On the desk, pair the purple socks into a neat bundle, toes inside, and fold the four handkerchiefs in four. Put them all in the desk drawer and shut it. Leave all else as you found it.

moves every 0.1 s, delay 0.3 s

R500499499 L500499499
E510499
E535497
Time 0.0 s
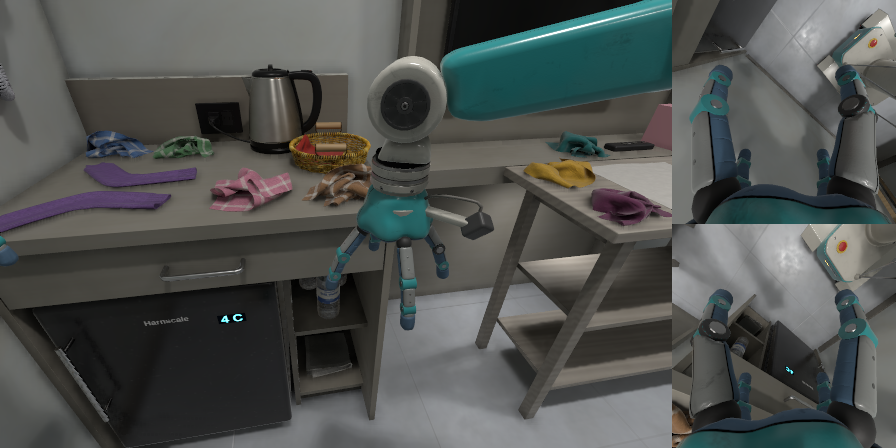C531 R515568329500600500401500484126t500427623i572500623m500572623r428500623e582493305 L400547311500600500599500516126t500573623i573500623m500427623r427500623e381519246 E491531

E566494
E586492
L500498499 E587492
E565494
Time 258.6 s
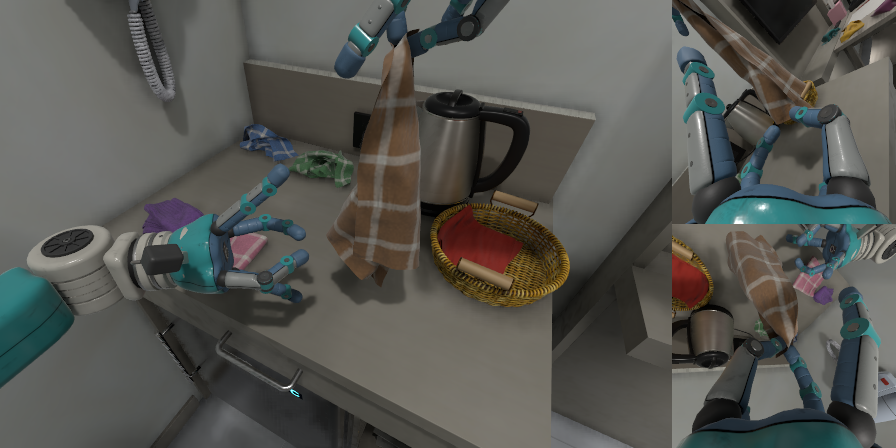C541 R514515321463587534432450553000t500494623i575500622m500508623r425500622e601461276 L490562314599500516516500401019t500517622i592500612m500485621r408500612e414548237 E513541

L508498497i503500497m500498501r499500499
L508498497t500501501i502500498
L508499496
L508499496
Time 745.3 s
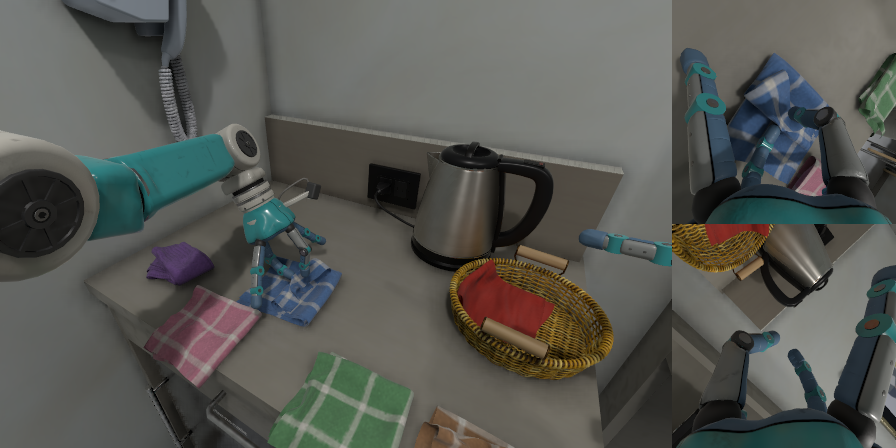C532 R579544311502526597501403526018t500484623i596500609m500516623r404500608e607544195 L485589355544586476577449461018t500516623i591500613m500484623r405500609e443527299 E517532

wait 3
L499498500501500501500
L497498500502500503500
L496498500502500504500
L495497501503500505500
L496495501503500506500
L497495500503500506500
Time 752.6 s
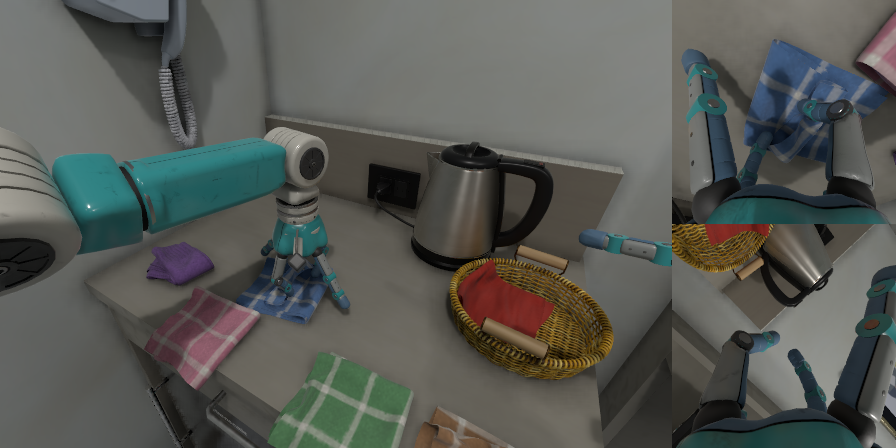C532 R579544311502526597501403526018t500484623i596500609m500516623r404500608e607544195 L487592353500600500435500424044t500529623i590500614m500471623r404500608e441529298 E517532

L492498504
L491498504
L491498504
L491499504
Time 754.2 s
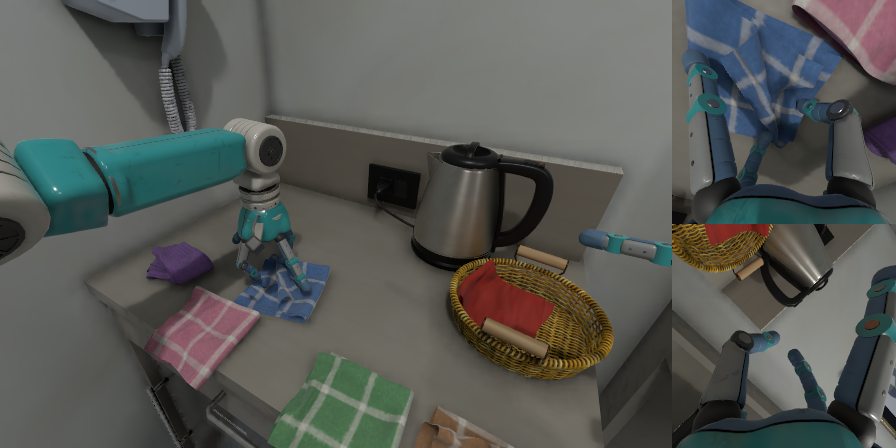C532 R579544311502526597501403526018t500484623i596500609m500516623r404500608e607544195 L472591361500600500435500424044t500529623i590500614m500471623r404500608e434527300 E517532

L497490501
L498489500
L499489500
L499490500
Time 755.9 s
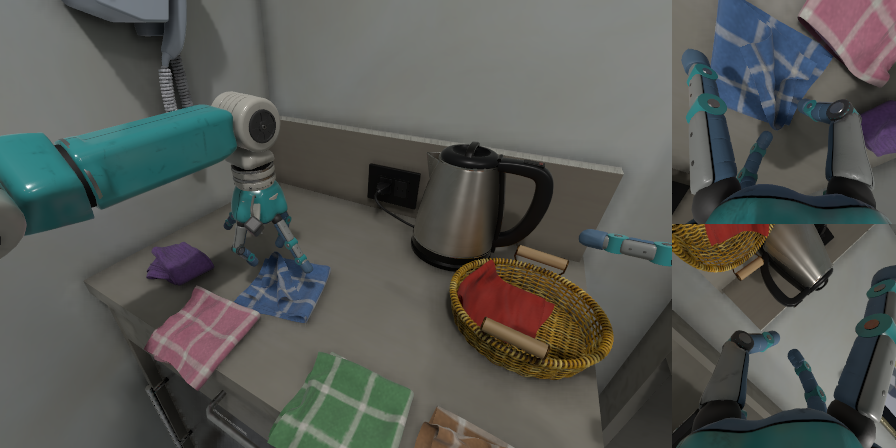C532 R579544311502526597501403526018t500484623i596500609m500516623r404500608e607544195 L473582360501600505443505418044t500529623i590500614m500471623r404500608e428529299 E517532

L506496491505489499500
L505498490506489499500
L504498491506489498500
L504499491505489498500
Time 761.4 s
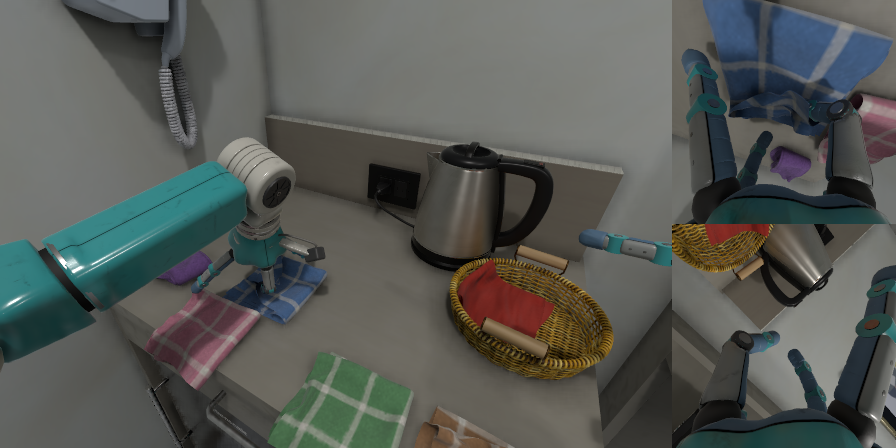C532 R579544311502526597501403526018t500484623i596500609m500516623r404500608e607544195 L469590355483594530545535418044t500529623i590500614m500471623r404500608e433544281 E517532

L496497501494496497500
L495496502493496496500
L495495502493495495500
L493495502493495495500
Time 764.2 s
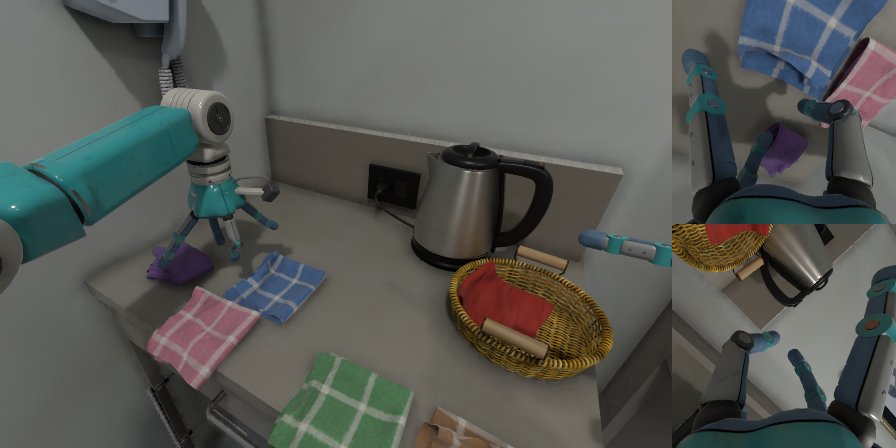C532 R579544312502526597501403526018t500484623i596500609m500516623r404500608e607544194 L455581362500600500563500422044t500529623i590500614m500471623r404500608e429534294 E517532

B472501477
R499497495 B460501465
R500497495500501500500 B450500458
L500498499500501500500 B445500452
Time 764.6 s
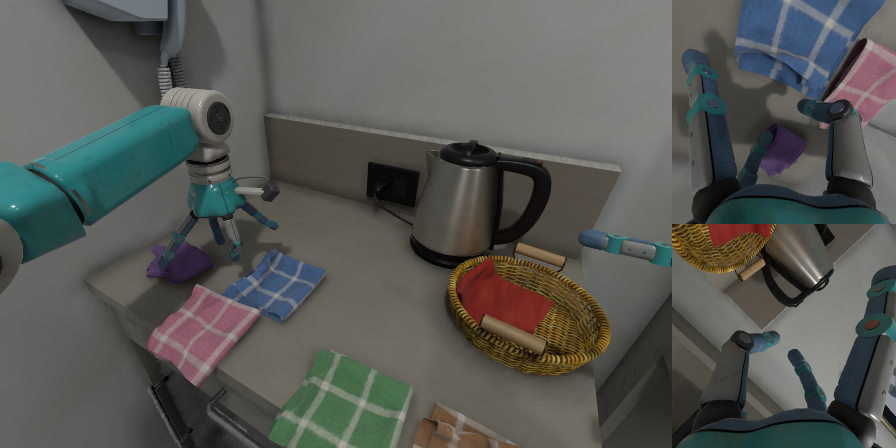C533 R579544310503526596501403526018t500484623i596500609m500516623r404500608e606544192 L456582360500600499562499422044t500529623i590500614m500471623r404500608e429534292 E517532

L501499500 B444500446
B447499445
B454498448
B464498452
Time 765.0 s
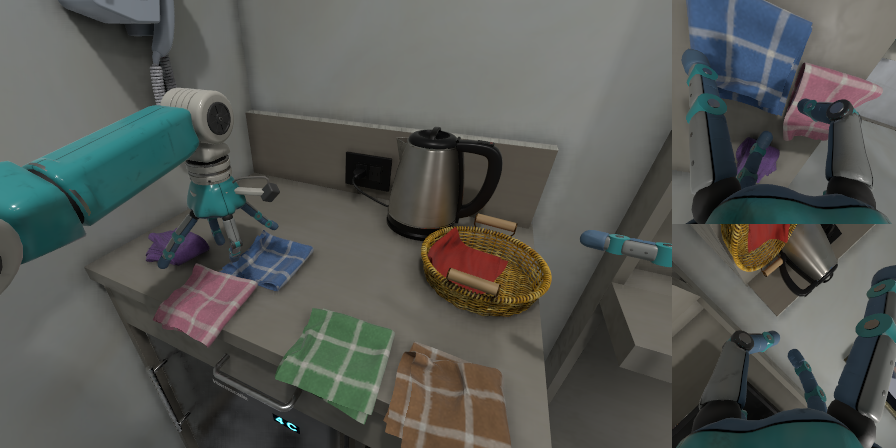C532 R582544305503526596501403526018t500484623i596500609m500516623r404500608e608544189 L458582356500600500562500421044t500529623i590500614m500471623r404500608e431534289 E517532

B478497460
hold
L500500501
R499500503 L498500501
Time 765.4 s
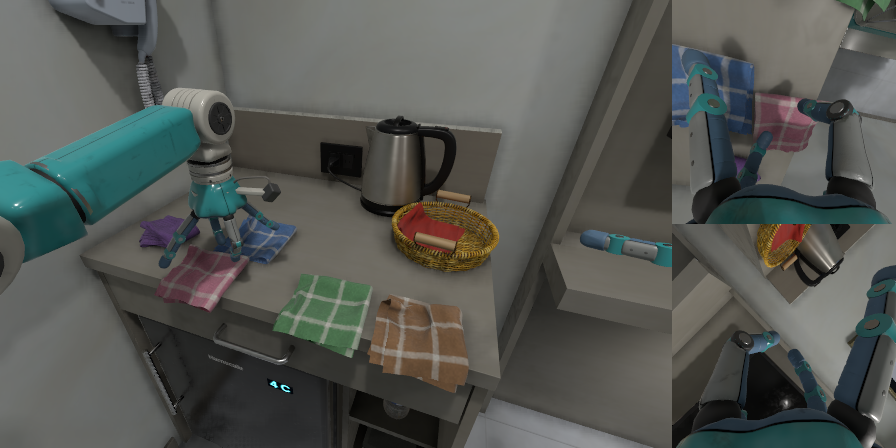C531 R578540309504526597501403526018t500484623i596500609m500516623r404500608e604540192 L454577360500600500561500421044t500529623i590500614m500471623r404500608e427530293 E517532

L497498498500499500500
R499497497
hold
hold
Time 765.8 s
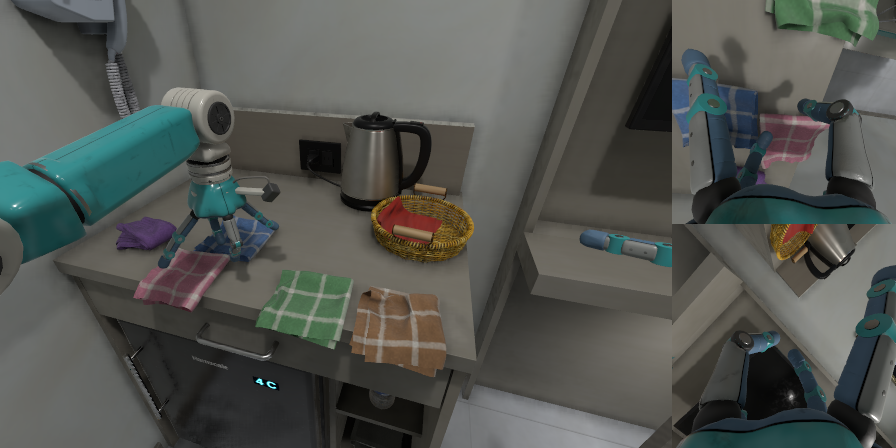C532 R579541309504526596501404526018t500484623i596500609m500516623r404500608e605541192 L455578360500600499561499421044t500529623i590500614m500471623r404500608e428530292 E517532

hold
hold
B500500500 E504505
E520525
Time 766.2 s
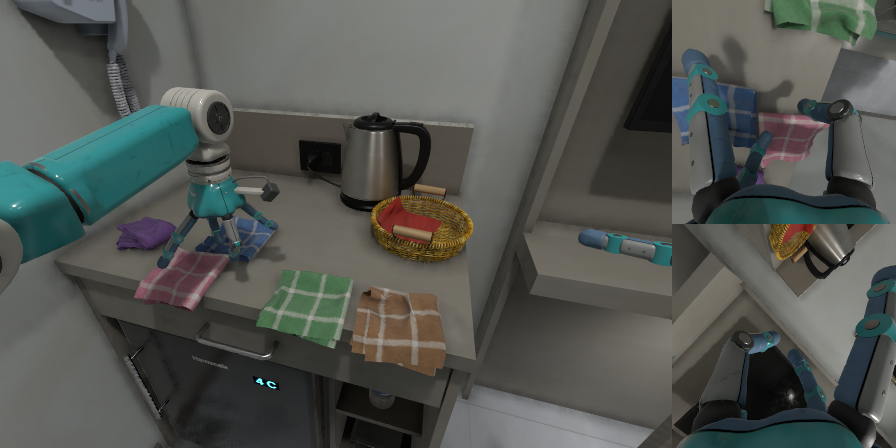C532 R579541310503526596501404526018t500484623i596500609m500516623r404500608e605541193 L455578360500600500562500422044t500529623i590500614m500471623r404500608e428531293 E517532

E541550
E555565
E550560
hold
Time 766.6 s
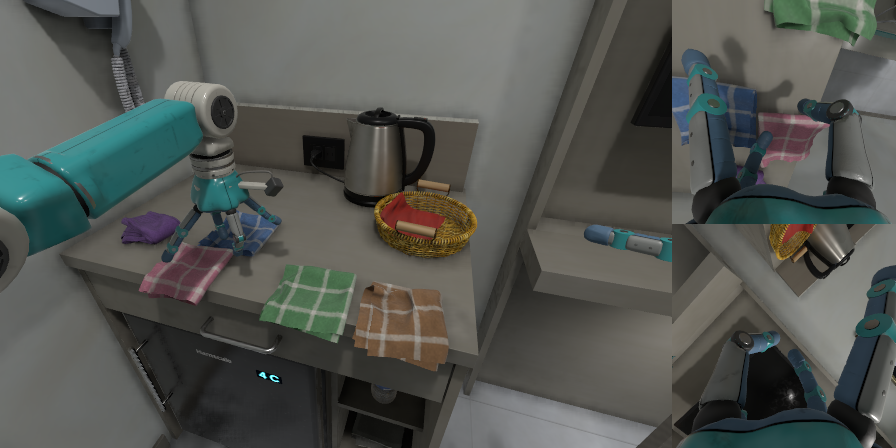C532 R580540309504526596501403526018t500484623i596500609m500516623r404500608e605540192 L456578361500600500561500421044t500529623i590500614m500471623r404500608e429530294 E518532

hold
hold
hold
hold
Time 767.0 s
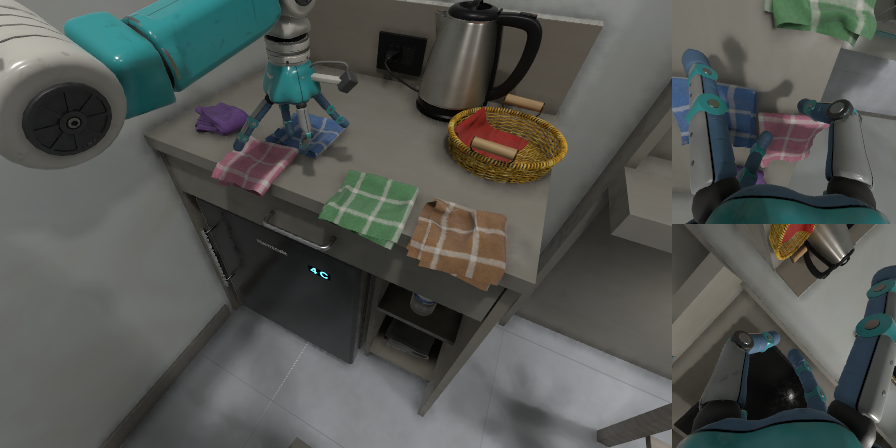C547 R593535292524526593507403525018t500484623i596500609m500516623r404500608e593535172 L483572368500600500544500410044t500529623i590500614m500471623r404500608e442525308 E530547

hold
hold
L497498496502502500500t500496500i506500495m500505500
L495497492504505501500
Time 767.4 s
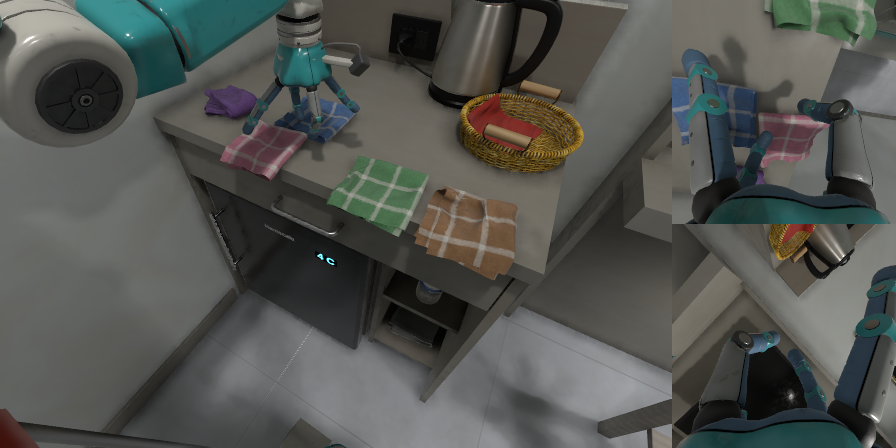C549 R596533291526526593507403525018t500484623i596500609m500516623r404500608e594534171 L487571369500600500542500409044t500529623i590500614m500471623r404500608e446523310 E531549

L493496487506507501500t500496500m500505500
L492496484507509501500t500496500m500505500
L491496482508510501500t500496500i502500498m500505500
L491496481509511502500t500496500
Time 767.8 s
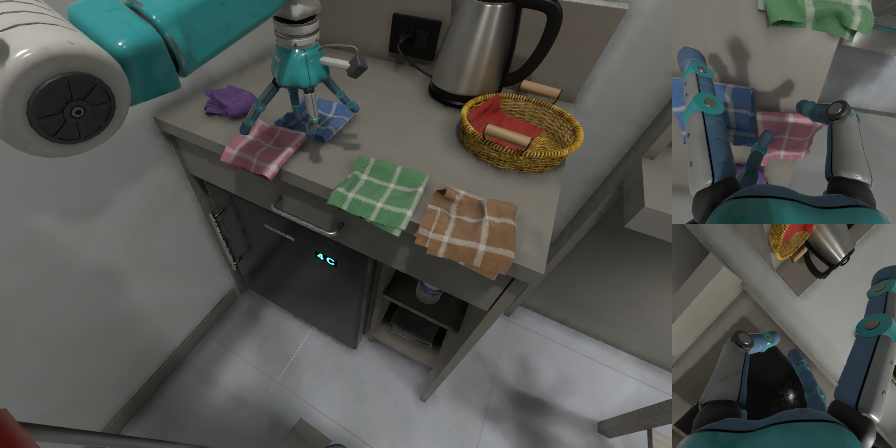C549 R596533291526526593507403525018t500484623i596500609m500516623r404500608e594534171 L486570368499600503539503408038t500526623i593500612m500474623r404500608e443525308 E531549

L491497481509512502500t500497499i500500499m500505498r501500501
L491498481509512502500t500498500i501500499m500501500r500500501
L491498482509511502500t500498499m500505498r501500501
L492499482509511501500t500495498i499500500m500509497r503500503
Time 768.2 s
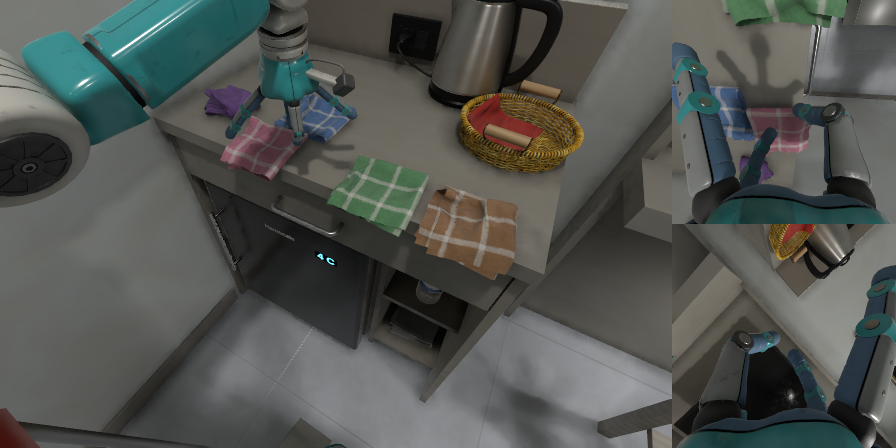C549 R596533291526526593507403525018t500484623i596500609m500516623r404500608e594534171 L483569361498599515524515404029t500521623i595500610m500479623r404500608e435532301 E531549

L492499482509512501500t500500501i503500497m500499501r499500500
L492499483509512501500
L492501483510510499500i503500497r499500499
L492504482510508496500i503500497
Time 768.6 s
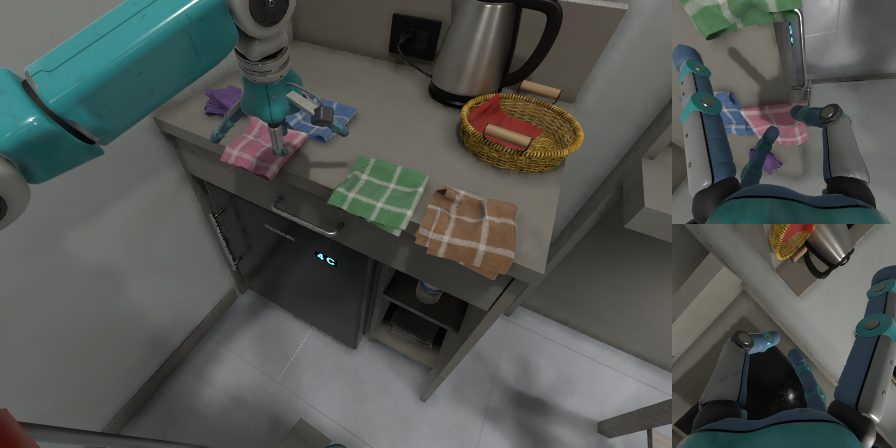C549 R596533291526526593507403525018t500484623i596500609m500516623r404500608e594534171 L479569353500596529507529405020t500518622i593500611m500484621r405500609e424536293 E531549

L492508481511508495500i503500497r499500499
L492512481511508494500i506500495r498500498
L492515482511508494500
L494518483511507494500i503500497
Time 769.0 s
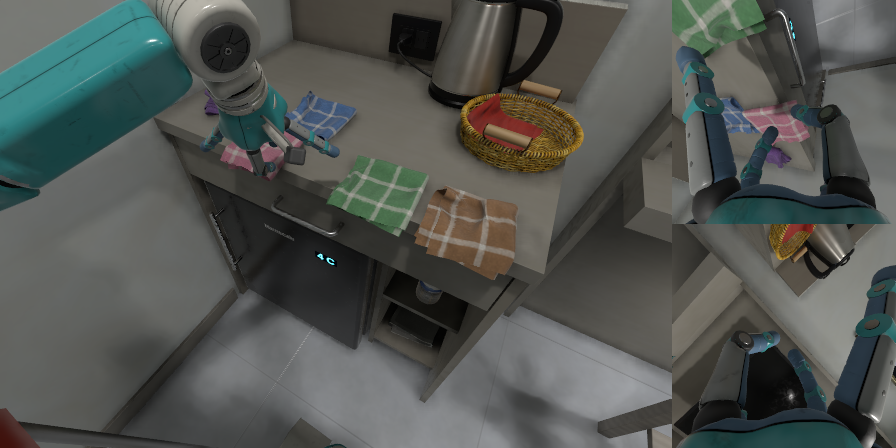C549 R596533291526526593507403525018t500484623i596500609m500516623r404500608e594534171 L476570346507590543493543410025t500519623i592500612m500481623r405500610e413538284 E531549

L495520485511507493500i502500498
L497521488511507493500
L499522493511505492500i503500497
L502525496510503490500
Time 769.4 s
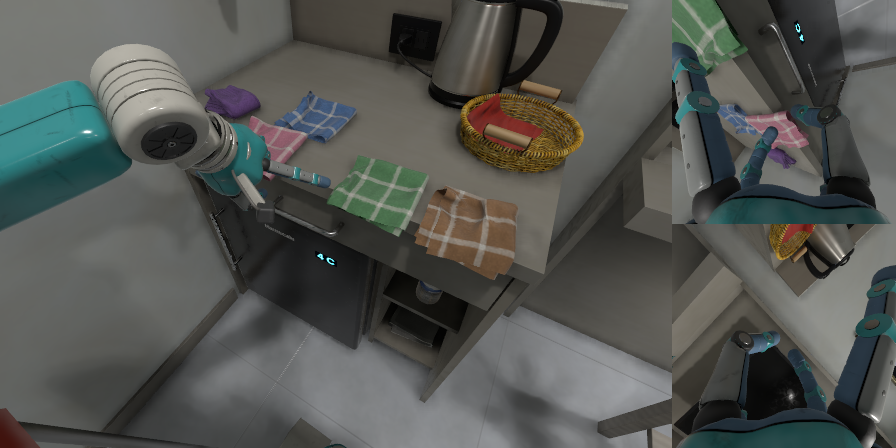C549 R596533291526526593507403525018t500484623i596500609m500516623r404500608e594534171 L473577339520580556487559420025t500519623i596500609m500481623r405500610e401537269 E531549

L503528499509501488500
L504529500508500488500i502500498
L504529502508499488500
L505528504507499489500
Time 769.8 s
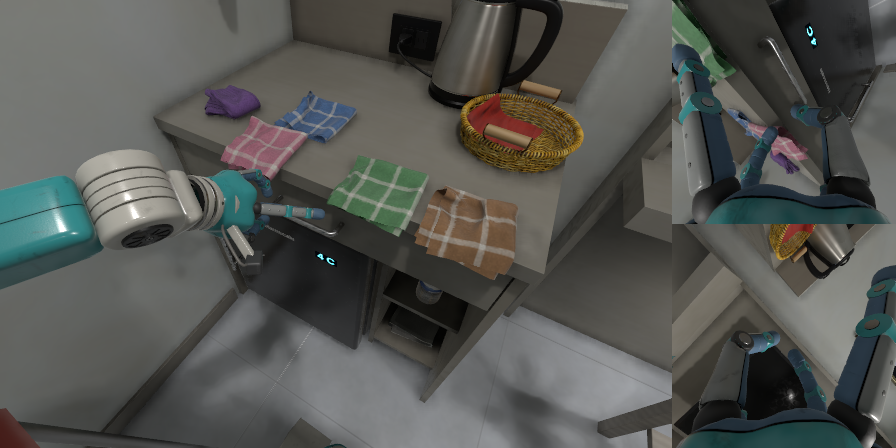C549 R596533291526526593507403525018t500484623i596500609m500516623r404500608e594534171 L473587335534567566490573432025t500519623i594500610m500481623r405500610e397537257 E531549

L507523508504500493500
L509517513
L509512514
L508508512
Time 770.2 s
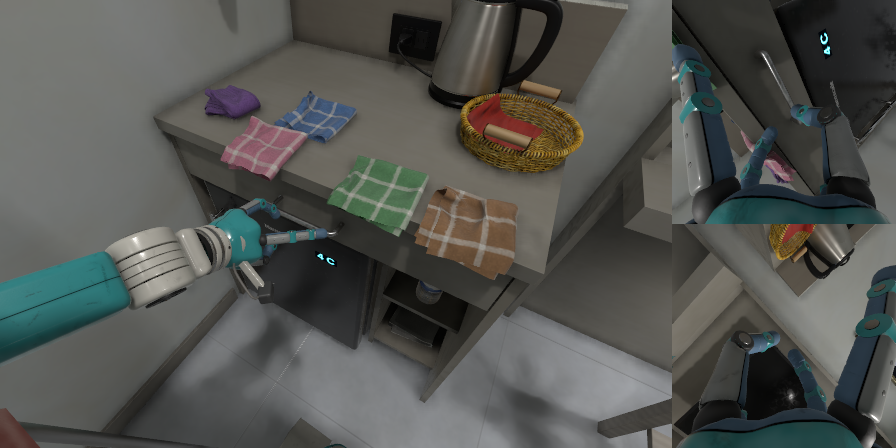C549 R596533291526526593507403525018t500484623i596500609m500516623r404500608e594534171 L474600337543552574504581441025t500519623i594500611m500481623r405500610e409542247 E531549

L504503507i502500498
hold
hold
L500499500
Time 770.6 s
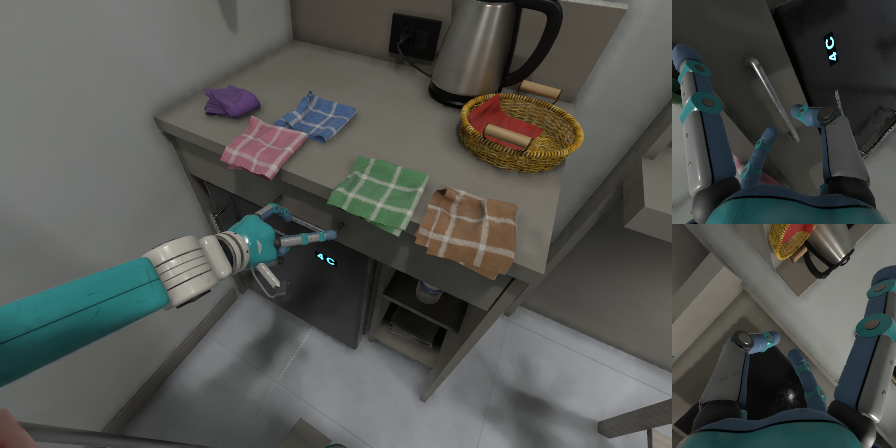C549 R596533291526526593507403525018t500484623i596500609m500516623r404500608e594534171 L478607342545550574505581442025t500519623i594500611m500481623r405500610e417544251 E531549

L501499501i502500498
L503500503
L503500503
L503500504i502500498
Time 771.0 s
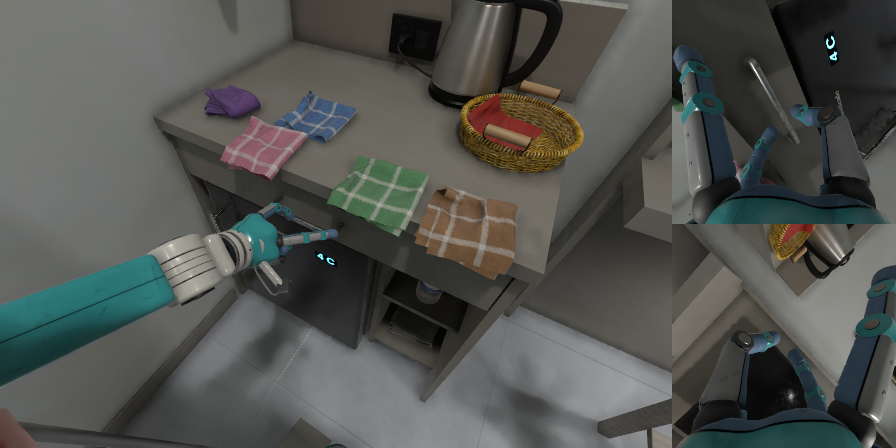C549 R596533291526526593507403525018t500484623i596500609m500516623r404500608e594534171 L479607343545550574505581442025t500519623i593500611m500481623r405500610e417544252 E531549

L503501504
L503501504i502500498
L503501504501500501500i502500498
L503501504
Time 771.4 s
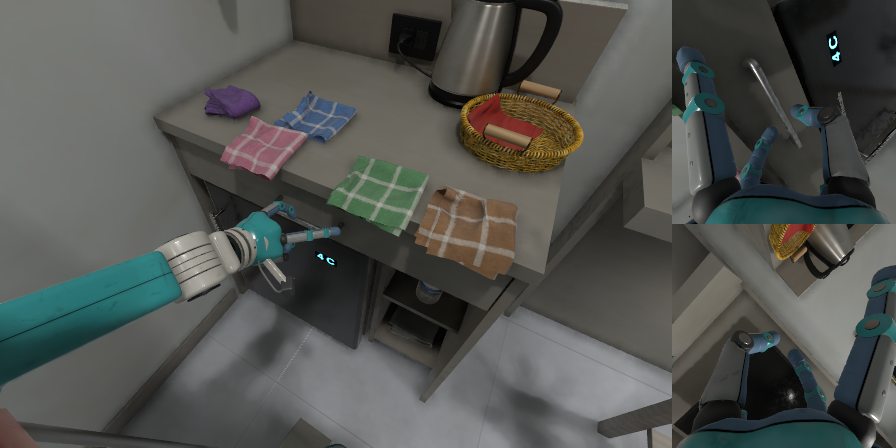C549 R596533291526526593507403525018t500484623i596500609m500516623r404500608e594534171 L480608345545550574505581442025t500519623i592500612m500481623r405500610e419544253 E531549

L503501504500500500500
L502501504i504500497
L502501504
L502501504
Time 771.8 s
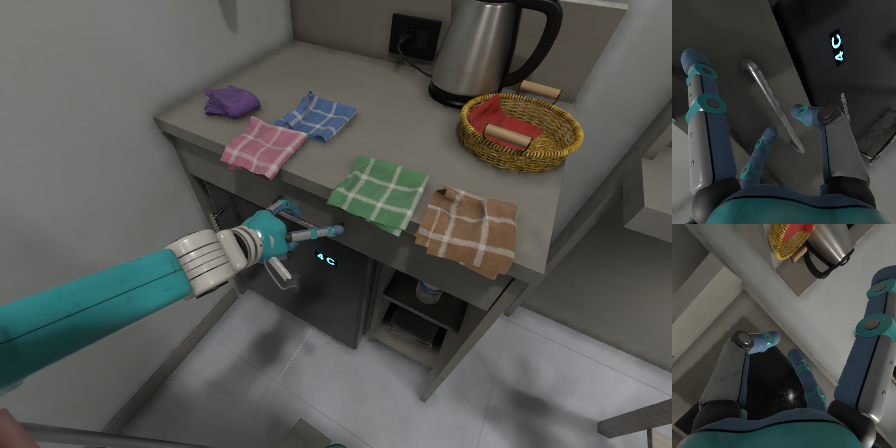C549 R596533291526526593507403525018t500484623i596500609m500516623r404500608e594534171 L481609346544550574505582443025t500519623i590500614m500481623r405500610e422545255 E531549

L503502504i503500497
L503502504i503500497
L502502504i503500497
L501501503i502500498
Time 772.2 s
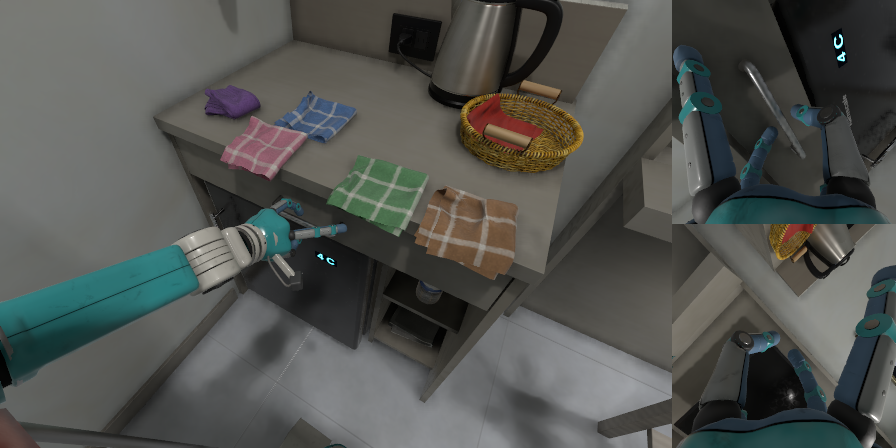C549 R596533291526526593507403525018t500484623i596500609m500516623r404500608e594534171 L482610348545550574505582442025t500519623i593500611m500481623r405500610e423545257 E531549

L501500502
hold
Li502500498
Li502500498
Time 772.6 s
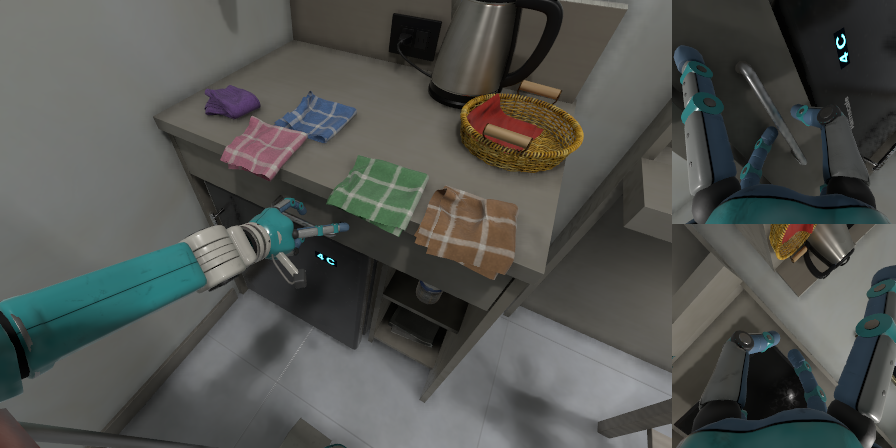C549 R596533291526526593507403525018t500484623i596500609m500516623r404500608e594534171 L483611350545550574505582442025t500519623i593500612m500481623r405500610e426545258 E531549

Lt500498500i505500496m500502500r499500499
Lt500494500m500505500
hold
Lt500494500m500506500
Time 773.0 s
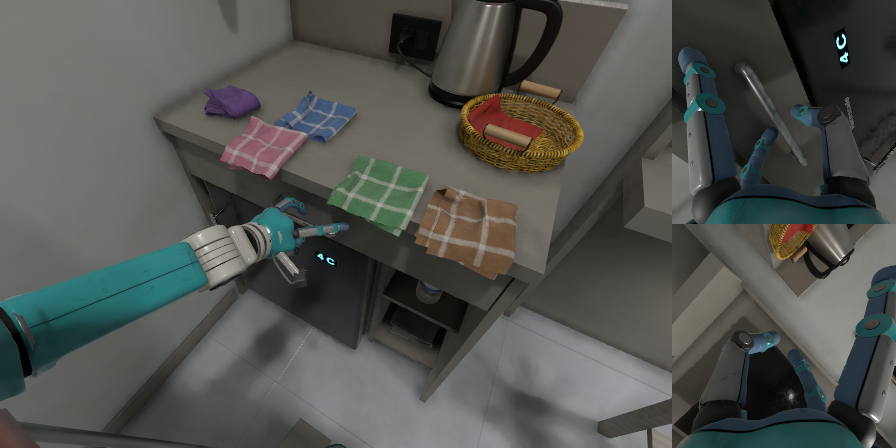C549 R596533291526526593507403525018t500484623i596500609m500516623r404500608e594534171 L484611350545550574505582442025t500519623i591500613m500481623r405500610e426545259 E531549

Lt500494500m500506500
Lt500494500i501500499m500506500
Lt500494500m500506500
Lt500494499m500501499
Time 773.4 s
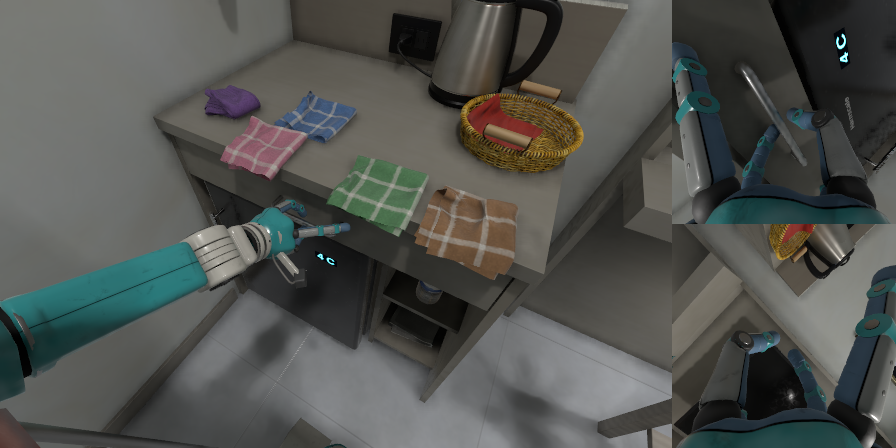C549 R596533291526526593507403525018t500484623i596500609m500516623r404500608e594534171 L484611350545550574505582442013t500513624i595500609m500486624r406500610e426545259 E531549

Lt500496499m500504498
Lt500491494i500500499m500516490r499500499
Lt500483487i498500502m500530479r502500501
Lt500476480i495500504m500537467r504500504
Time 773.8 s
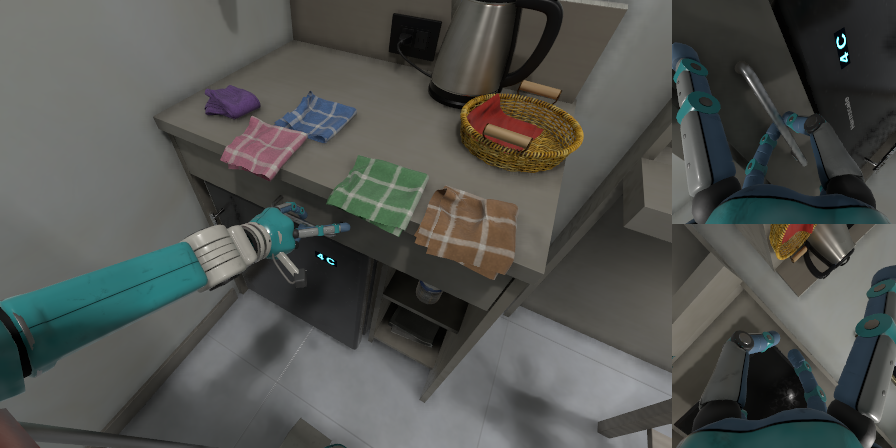C549 R596533291526526593507403525018t500484623i596500609m500516623r404500608e594534171 L484611350545550574505582442004t500507624i595500610m500489624r406500610e426545259 E531549

Li494500504m500534469r505500504
Li494500504m500530472r505500503
Li494500504r504500503
L500497499t500505502i499500500m500493504r501500501
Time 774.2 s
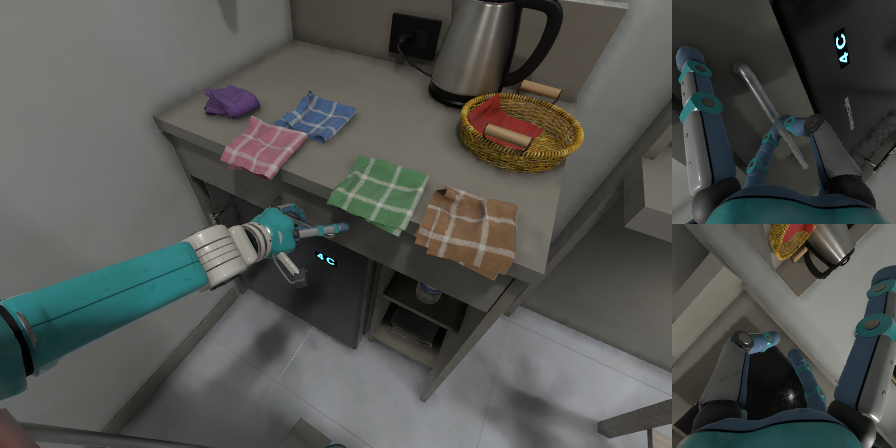C549 R596534291526526593507404525018t500484623i596500609m500516623r404500608e594534171 L484611350544550574505581442000t500503621i592500612m500495621r409500613e426545259 E531549

Lt500494496i507500494m500508495r493500495
Lt500484488i504500497m500521484r495500496
Lt500479485i498500502m500525479r499500499
Lt500485490i496500503m500517487r504500503
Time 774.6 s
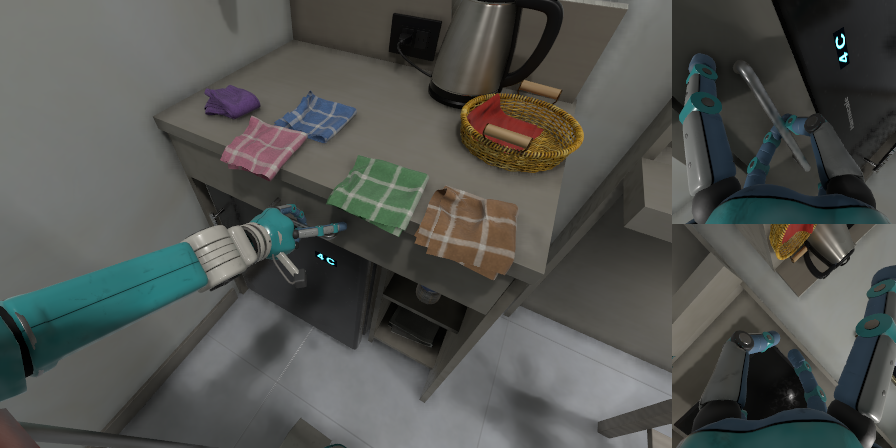C549 R596533291526526593507403525018t500484623i596500609m500516623r404500608e594534171 L483611350544550574505581442000t500505622i585500617m500498620r413500616e426545259 E531549

Lt500489493i494500504m500512492r505500503
Li494500504
L498499497i494500503m500512492r501500501
L497499494i494500503
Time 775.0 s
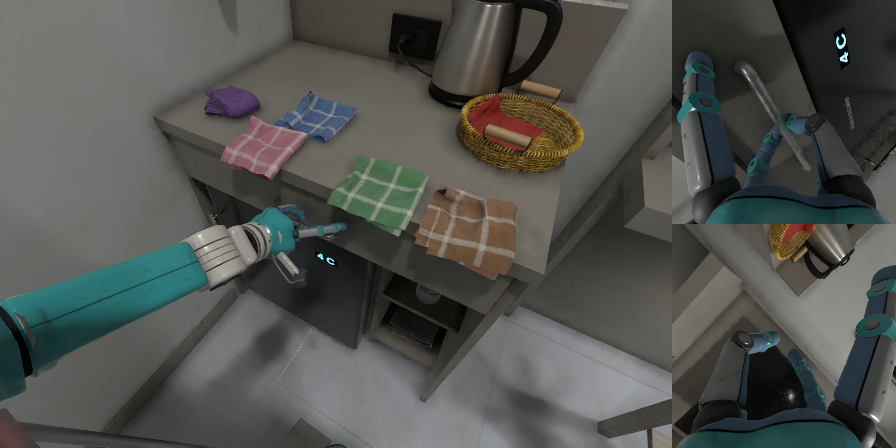C549 R596533291526526593507403525018t500484623i596500609m500516623r404500608e594534171 L484611350545550574505582442000t500505622i587500615m500498620r412500615e426545259 E531549

L495498491t500487492i495500503m500515490
L492498487t500485490i495500502m500519486
L491499485t500482487m500522482
L490499484t500480485m500525479
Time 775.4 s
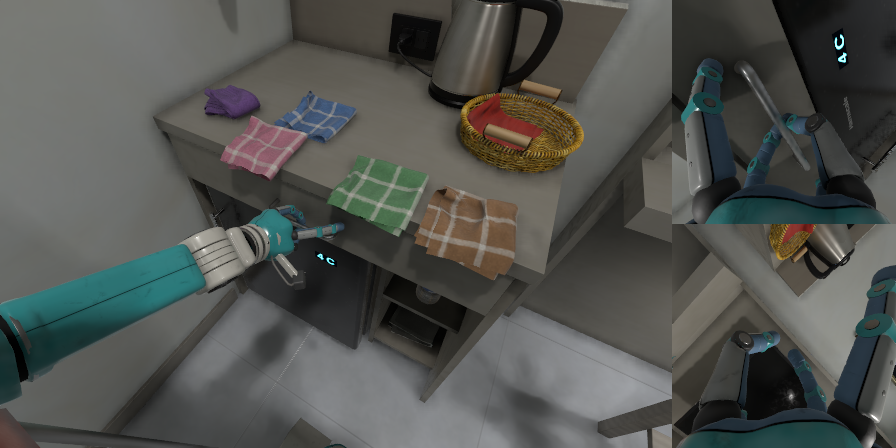C549 R596534291526526593507404525018t500484623i596500609m500516623r404500608e594534171 L483611349545550574505582442000t500505622i580500620m500497620r417500619e426545258 E531549

L490498484t500478482m500527475
L490498483t500477481m500528473
L490498483
L490498483
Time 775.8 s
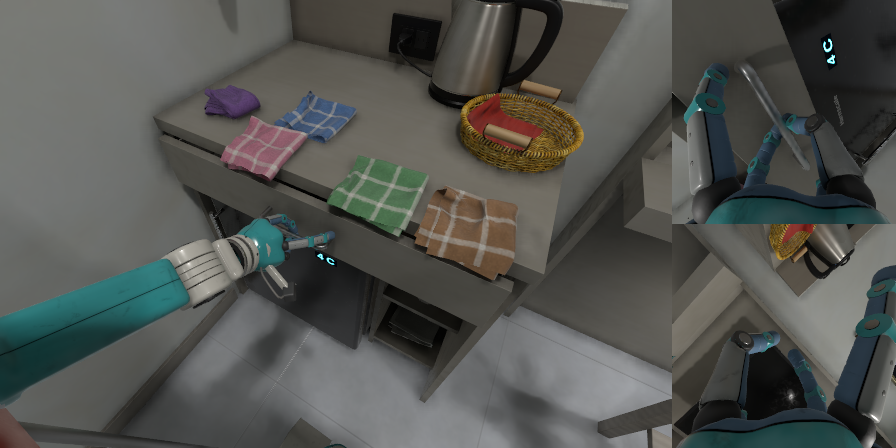C549 R596534291526526593507403525018t500484623i596500609m500516623r404500608e594534171 L479611343545550574505582442000t500505622i575500621m500498620r416500618e423545253 E531549

L490498484
L489498484
L489498483
L489498483
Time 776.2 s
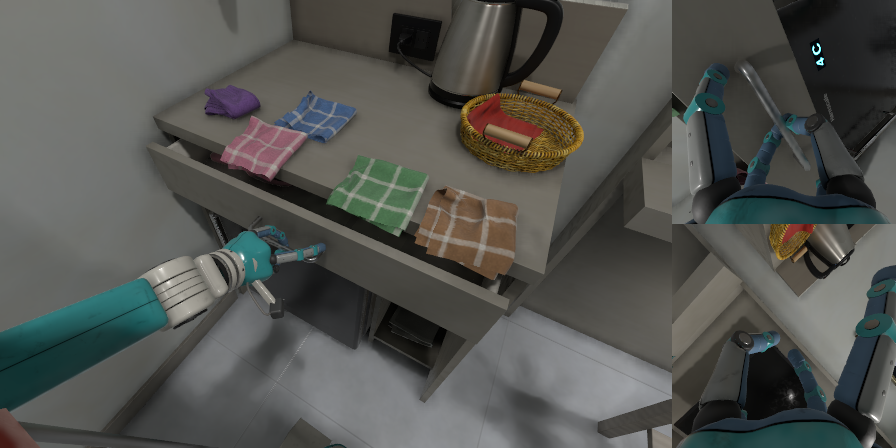C549 R596533291526526593507403525018t500484623i596500609m500516623r404500608e594534171 L476611337545550574505581442000t500505622i575500621m500498620r416500618e420544246 E531549

L490498484
L490498484
L489498484
L489498483
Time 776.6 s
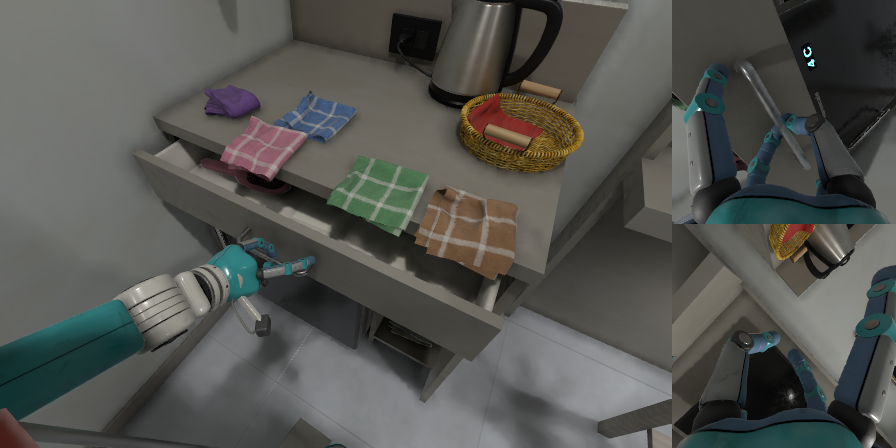C549 R596533291526526593507403525018t500484623i596500609m500516623r404500608e594534171 L472611330545550574505582442000t500505622i575500621m500498619r416500618e417543240 E531549

L489498484
L489498484
L489498484
L489498484
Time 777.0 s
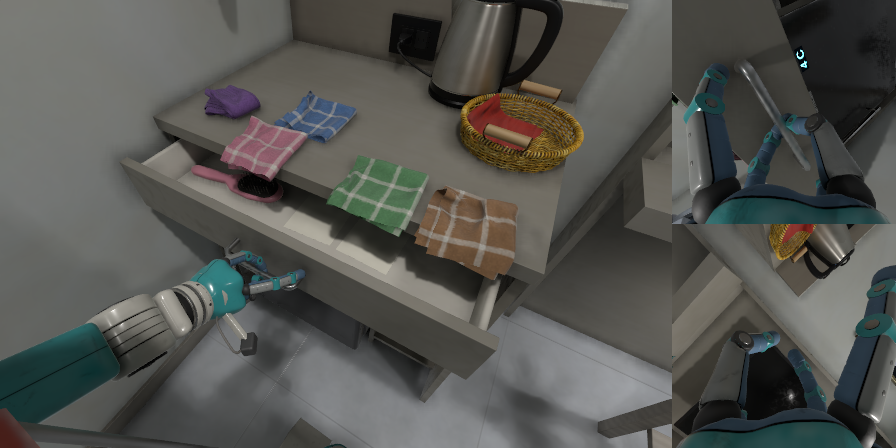C549 R596533291526526593507403525018t500484623i596500609m500516623r404500608e594534171 L468611324545550574505581442000t500505622i575500621m500498619r416500618e415541234 E531549

L489498484
L489498484
L489498484
L488498484
